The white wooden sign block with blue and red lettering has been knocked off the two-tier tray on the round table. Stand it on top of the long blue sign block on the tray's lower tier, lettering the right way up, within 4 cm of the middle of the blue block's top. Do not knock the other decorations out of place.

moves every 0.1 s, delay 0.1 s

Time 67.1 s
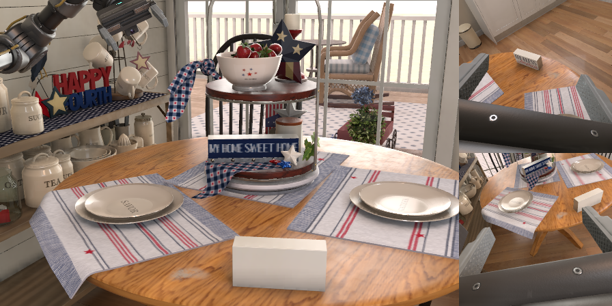C517 R411521388542530585590497457110e346546305 L454522546546536419413538468110e367533603

hold
L504505494501498501500
L511512486502495503495
L519521476504491505500
L525528468505488507500
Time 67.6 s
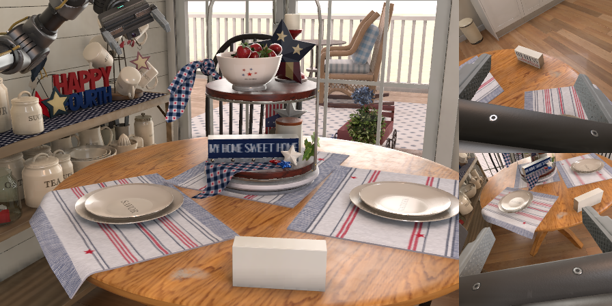C517 R411521388542531585590497457110e346546305 L458526541550540423414536463105e370534603

L527532463505487508500
L528533462505487508495
L529534463506486508500
L530534464505485508500
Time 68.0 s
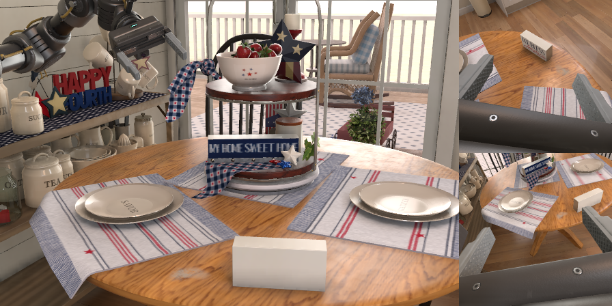C517 R411521388542531585590497456110e346546305 L470540526558552437419529450100e384533600

L530534464505484509500
L530534465504483509496
L531534465504483509500
L531535466503483510497
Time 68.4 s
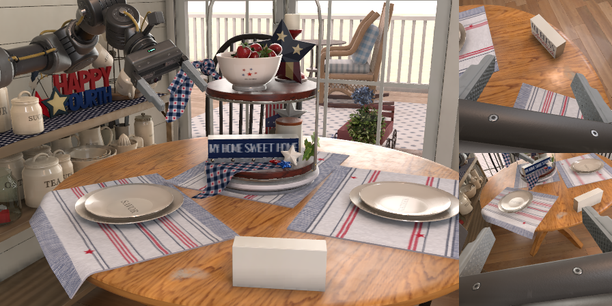C517 R411521388542531585590497456110e346546305 L481552513562561452427523436096e403533594

Re501500500 L530534468503483510500e562505454
L529533468503482509500e553498453
L529531468502482509500e547491451
L528533467502483510496e542486449
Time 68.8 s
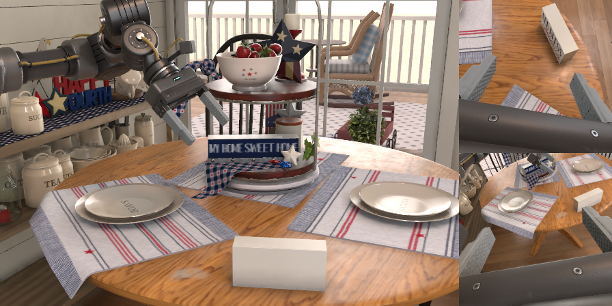C517 R411521388542531585590497456110e346546305 L493566499563572469442516420093e428536576

L528533467501483510500e537485448
L529533465501483510497e534481443
L527533464500483511500e529481442
L527533464499483511500e525482439
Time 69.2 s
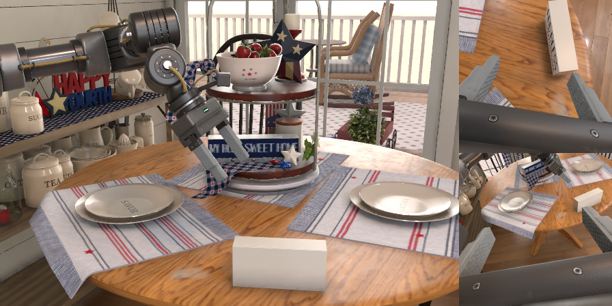C517 R411521388542531585590497456110e346546305 L507582483555582486463509408086e447528549

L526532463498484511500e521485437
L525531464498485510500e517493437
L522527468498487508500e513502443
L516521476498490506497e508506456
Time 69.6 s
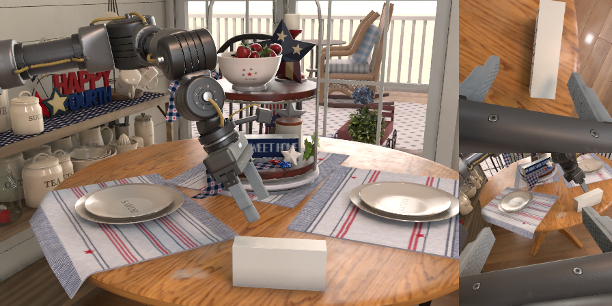C517 R411521388542530585590497456110e346546305 L517595469545589494482502402086e454525523

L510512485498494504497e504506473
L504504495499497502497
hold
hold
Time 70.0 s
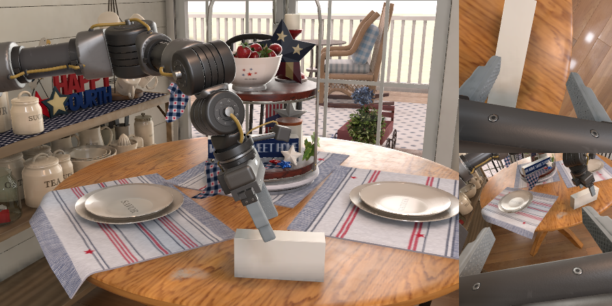C517 R411521388542530585590497457110e346546305 L519598465541591495488500401083e455526516

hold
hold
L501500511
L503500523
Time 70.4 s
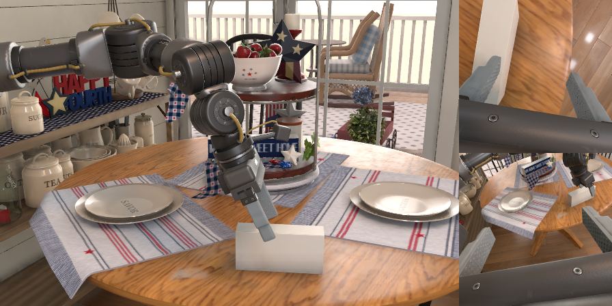C517 R411521387542530585590497457110e346546305 L520598466542591495488500401083e455526518

L505501532
L506505532
L508515525
L510525515500500499491
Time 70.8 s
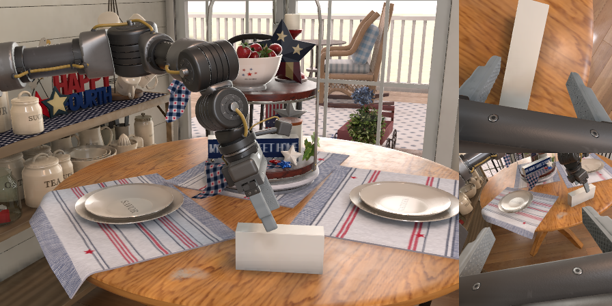C517 R411521388542530585590497457110e346546305 L522600478542591495488500401083e454528527

L512532506
L512532500500500500479
L510529498
L507522499
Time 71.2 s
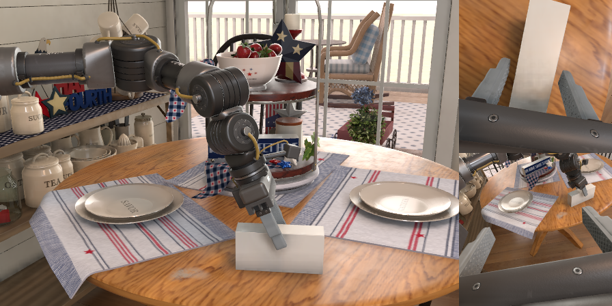C517 R411521388542530585590497456110e346546305 L527613480542591495488500401062e455536524

L503512500
L501504500
hold
L500499500500500499460
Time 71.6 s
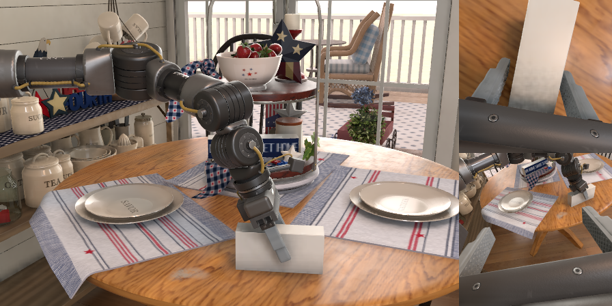C517 R411521388542530585590497457110e346546305 L528617479542591495488500401062e455538523

L500499500500500500460
L500500500500500500460
L500500500500500500460
L499500500500500500460
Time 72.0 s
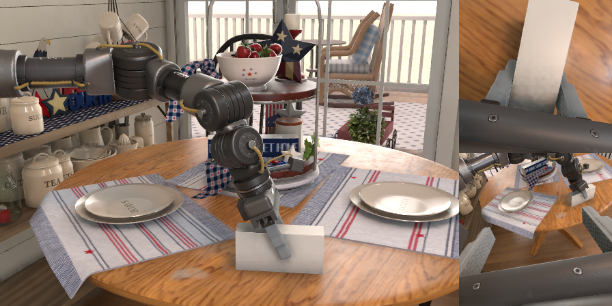C517 R411521388542530585590497457110e346546305 L528616479542590495488500401042e455538523

L500500500500500500490
L500500500500500500490
L500500500500500500490
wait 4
L497495500500496500500
L494490500500491500500
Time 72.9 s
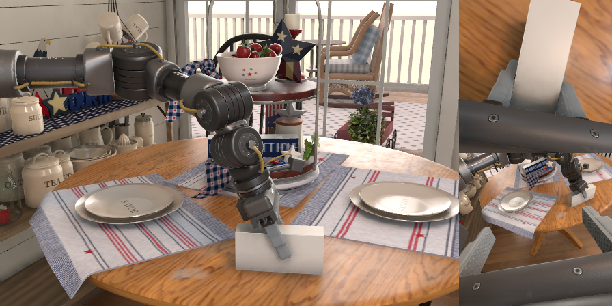C517 R411521388542530585590497457110e346546305 L527616480542591496490500401042e455538523

L491487500500486500500
L489487500500483500500
L487489500500482500500
L487493500500481500500
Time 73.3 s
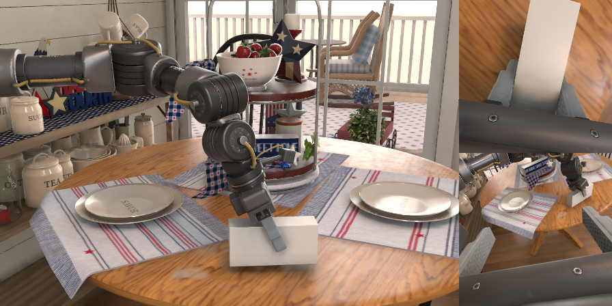C517 R411521388542530585590497457110e346546305 L523611480542590505513500401042e456535521

L487497500500481500500e503496484
L487499499500481500500e501494484
L487499499500482500500e502492481
L486499500501482500500e501493481
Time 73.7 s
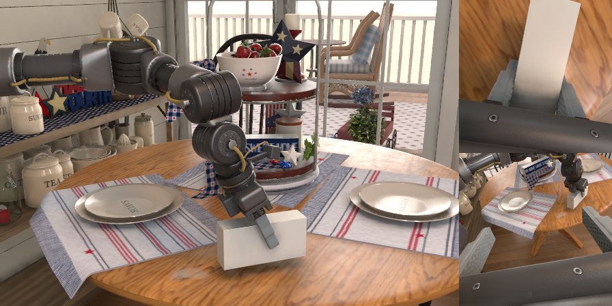C517 R411521388542530585590497457110e346546305 L519611479540590515536499407042e456534517

L486499500501481500500e500491480
L486499501500481500500e500490481
L487499500500481500500e499491481
L487499500500481501500e499494480
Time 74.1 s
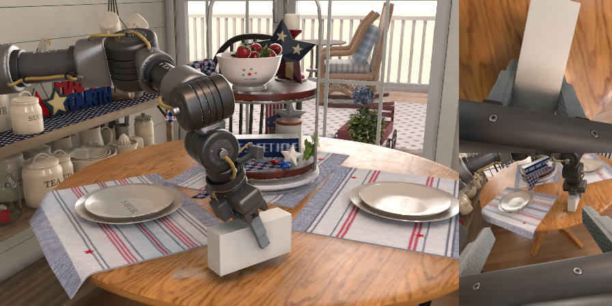C517 R411521388542530585590497457110e346546305 L512611479534590526562499422042e456530507

L486499500500481501500e499496480
L486499500500482500500e499496483
L486499499500482500500e498494482
L486499499500481500500e497492481
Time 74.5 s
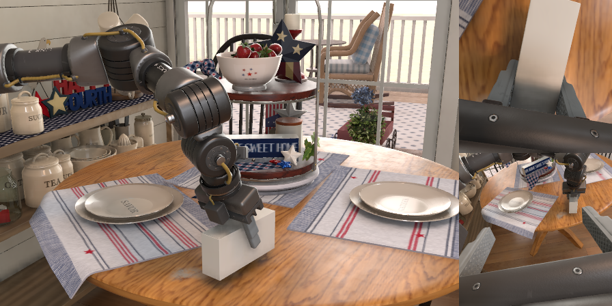C517 R411521388542530585590497457110e346546305 L507611479525591534581500441042e456528500

L486498499500481500500e496490482
L485498499500481500500e497493482
L486499499500482500500e497494483
L485500499500482500500e497495484
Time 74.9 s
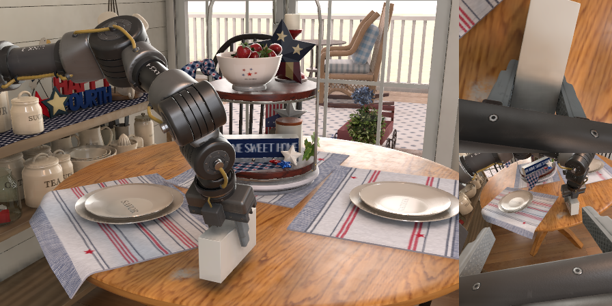C517 R411521388542530585590497457110e346546305 L501611479515591540594500465042e454525493

L486501499500482500500e497497484
L485503499500481500500e498502487
L487507498500483500500e498504489
L488510499500485501500e499508492
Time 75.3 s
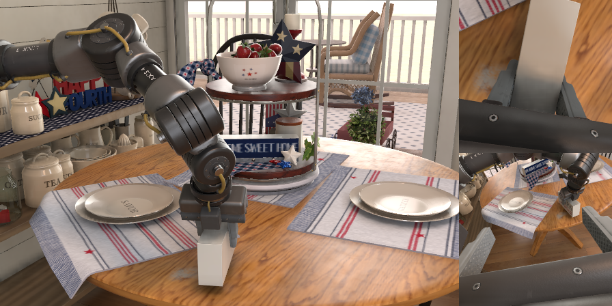C517 R411521388542530585590497457110e346546305 L495613478504591542600499491042e453525488

L490510499500488501500e499507493
L493508499500491500500
L496504499
L498501500500498500500
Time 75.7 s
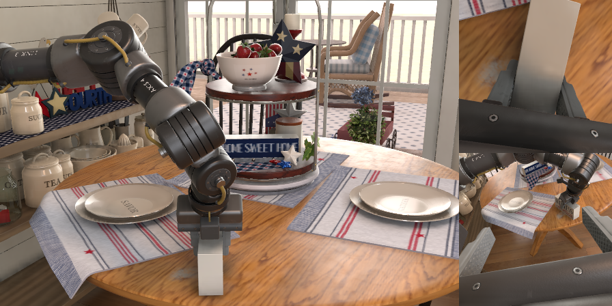C517 R411521388542530585590497457110e346546305 L492616478498591543600500504042e453528485

hold
L500499500
L500499500500501500530
hold
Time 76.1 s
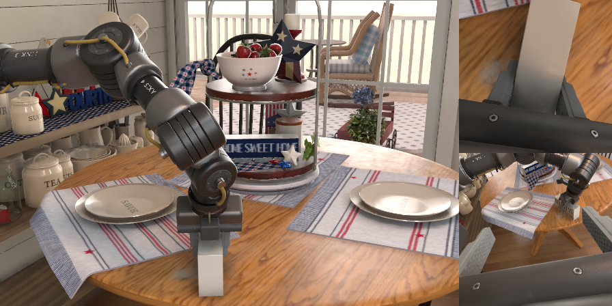C517 R411521388542530585590497457110e346546305 L492616478498591542600500504042e453528485

hold
L500500500
hold
hold
L500498499
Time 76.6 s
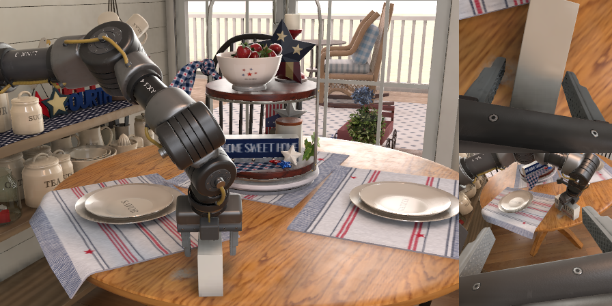C517 R411521388542530585590497457110e346546305 L492616478498591542600500504072e453528485

L500487497
L500474494
L500465493501505500500e492468493
L500464494502510500500e490464493
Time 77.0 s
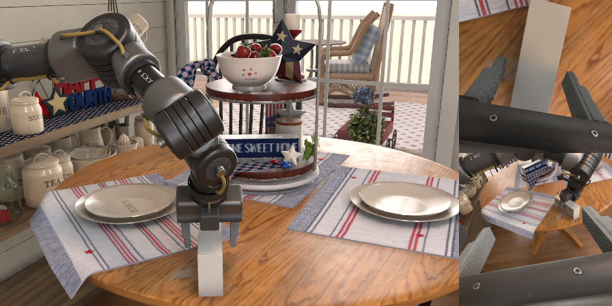C517 R411521388542530585590497457110e346546305 L492607476499590543600500501072e451520483

L500473498503515500500e492470499
L501484501503518500503e495478505
L501492504503519499500e497482509
L501494504503519499500
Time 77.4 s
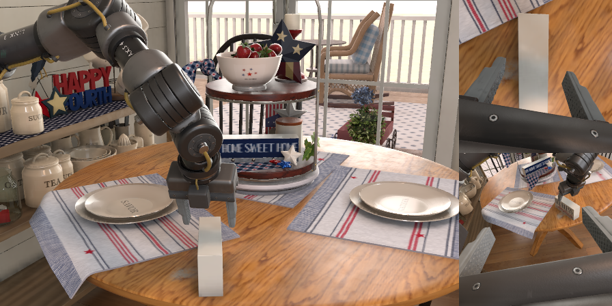C517 R411521388542530585590497457110e346546305 L493599476511589545597500477075e449510485

L500495503503519499500
L501496503503519499500
L501497504503519499500
L501498504503519499500
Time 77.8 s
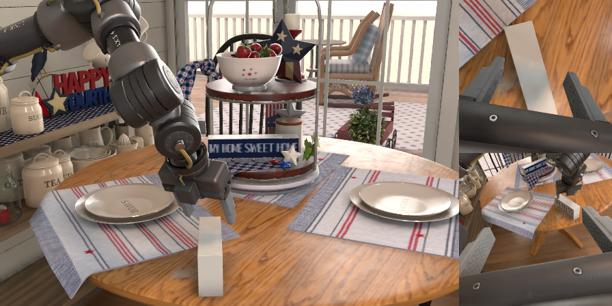C517 R411521388542530585590497457110e346546305 L493598477524586544588500452075e448505489

L501498504502519498500
L500499503502519498500
L500499503502520498500
L501500503502519498500e502498520
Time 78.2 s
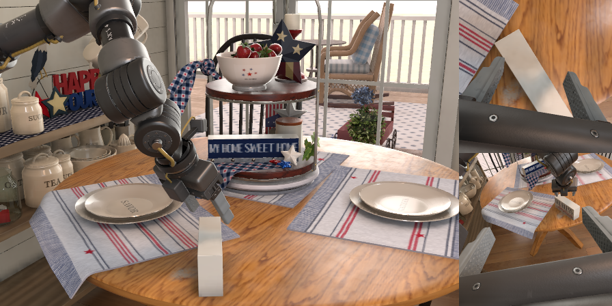C517 R411521388542530585590497457110e346546305 L493597479538584538570500429075e448501495

L501499503502519497500
L501500503502519497503
L500499503502519497500e503502526
L500500503502519497500
